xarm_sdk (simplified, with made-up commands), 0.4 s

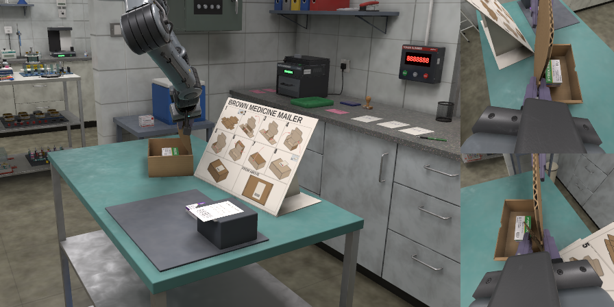R 184 -57 183, 0 78 -62, 98 12 16, 26. L 189 130 184, 3 -78 -62, -98 9 -16, 7. Base. Camera 129 -1635 560, 13 95 -29, 99 -13 1
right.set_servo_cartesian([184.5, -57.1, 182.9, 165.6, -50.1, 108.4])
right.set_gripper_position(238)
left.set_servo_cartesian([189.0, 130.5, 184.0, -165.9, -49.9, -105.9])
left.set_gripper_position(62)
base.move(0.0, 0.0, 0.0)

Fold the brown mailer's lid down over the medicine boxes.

right.set_servo_cartesian([159.0, -57.4, 173.1, 147.1, -44.3, 122.1])
right.set_gripper_position(147)
left.set_servo_cartesian([162.2, 130.4, 175.7, -146.9, -44.4, -120.2])
left.set_gripper_position(0)
